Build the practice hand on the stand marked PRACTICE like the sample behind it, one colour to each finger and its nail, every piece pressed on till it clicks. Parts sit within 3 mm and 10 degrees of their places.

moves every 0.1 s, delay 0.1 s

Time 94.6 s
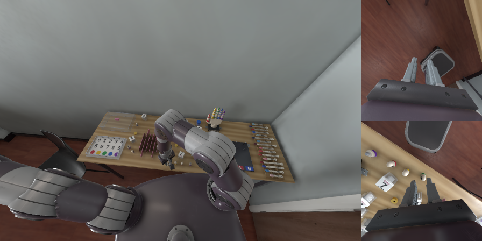C552 R476707323500600500421500439027e491584311 L372698273500600500578500562026e382570271

Le508502500
Le508502498
Le508502498
Le508502498
hold
R501499500
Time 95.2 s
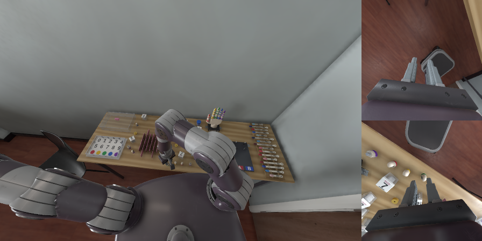C552 R477708323500600500421500439027e492584312 L373698274500600500578500562026e382570272

R500500500500501500500
R498507500500504500500
R495515499500507500500
R496521499501506501500
R499524500
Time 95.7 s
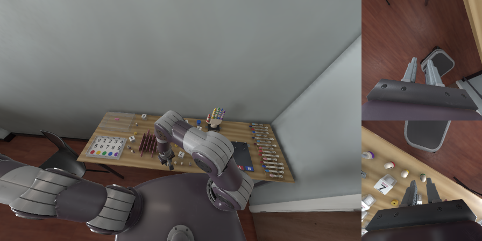C552 R475712323500600500417500444027e489589312 L373698274500600500578500562026e382570272

R502521499
R502515499
R501508500500500500500
hold
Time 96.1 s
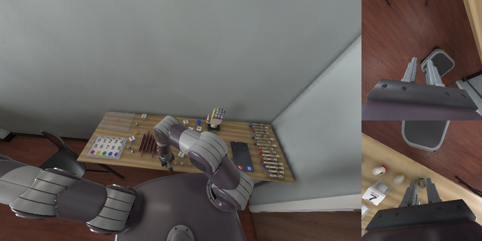C552 R475720323500600500416500445027e488596313 L373698274500600500578500562026e382570271

R500500500
hold
R501499499500500500474
hold
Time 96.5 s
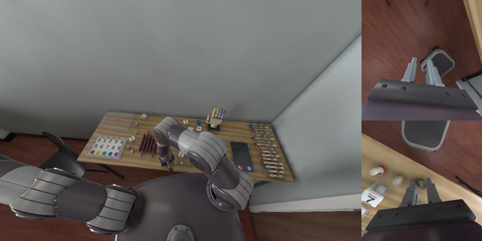C552 R475721323500600500416500445027e488596313 L373698274500600500578500562026e382570272

hold
hold
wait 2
R501490499
R501477499
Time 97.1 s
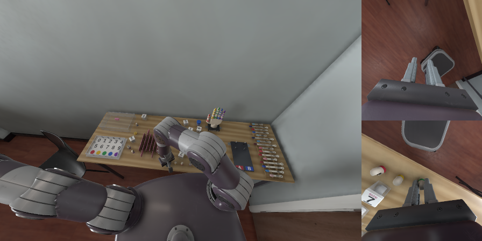C552 R475719323500600500416500445016e488595313 L373698274500600500578500562026e382570271

R502460500500501500500
R504448501500505500500
R509441501500516500500
R514441501500528500500
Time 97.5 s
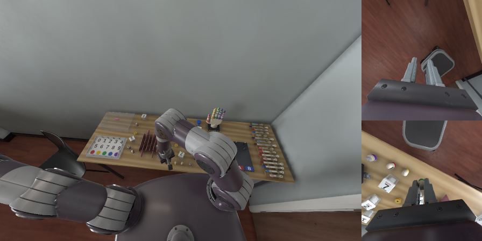C552 R477699324499600501411500454016e494577310 L373698274500600500578500562026e382570272

R521445503499537499500
R526450504499542499500
R533456505499544499500
R538462507500545499500
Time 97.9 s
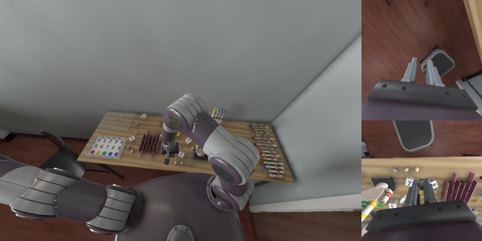C552 R487679325499600500400499509016e508558305 L373698274500600500578500562026e382570272

R543469509500545499500
R546476510500546499500
R547481513500546499500
R547483517500546499500
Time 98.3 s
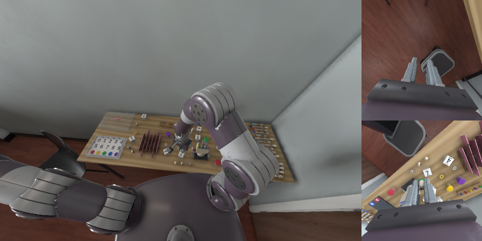C552 R505668330499600500426499567016e522549302 L373698274500600500578500562026e382570272

R545481522500545499500
R543478526500544499500
R544478523500541499500
R544480516500537499500
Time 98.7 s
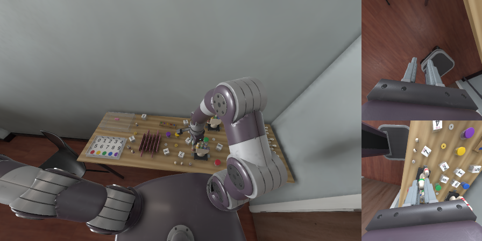C552 R523660339499600500478500598016e534545301 L373698274500600500578500562026e381570271

R538486509500529498500
R528493504500520498500
R516498501500510499500
hold
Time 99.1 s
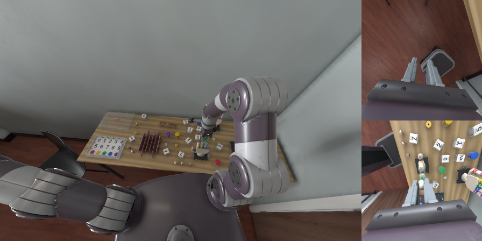C552 R534656341500600500509500600016e539544300 L373698274500600500578500562026e381570271

hold
hold
R501506500
R502513499
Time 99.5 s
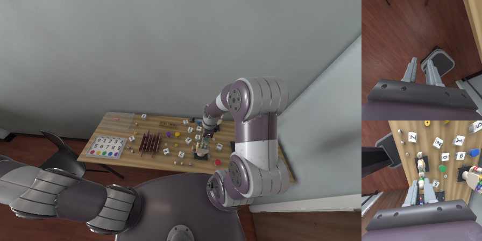C552 R534657341500600500509500600016e539544301 L373698274500600500578500562026e381570272

R502517499
R501517499
R501515499500499500500
R501512500
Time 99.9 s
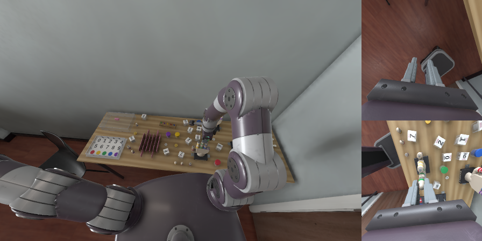C552 R534663341500600500509500600016e538547305 L373698274500600500578500562026e381570271

R501507499
hold
R502504499
hold
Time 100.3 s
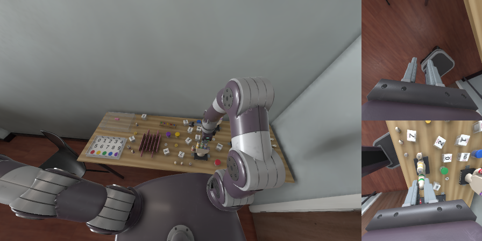C552 R535665342500600500508500600016e538548307 L373698274500600500578500562026e382570272

hold
R502507499
R502511499
R502511499
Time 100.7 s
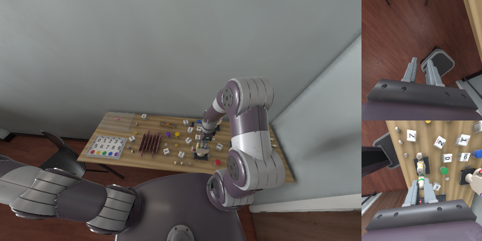C552 R535666342500600500508500600016e538549308 L373698274500600500578500562026e382570272

R502510499
hold
hold
hold
R502506499
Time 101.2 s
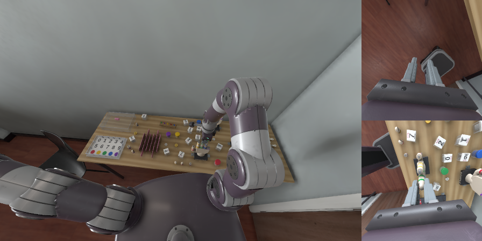C552 R535666342500600500508500600017e539549309 L373698274500600500578500562026e382570272

R502502499500500500510
hold
hold
R500499499
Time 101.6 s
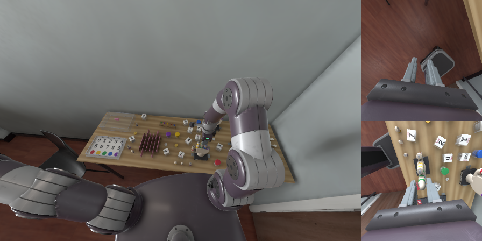C552 R535667341500600500508500600027e538549307 L373698273500600500578500562026e381570271

R500497499
R501489499
R501478500
R498461499500499500500
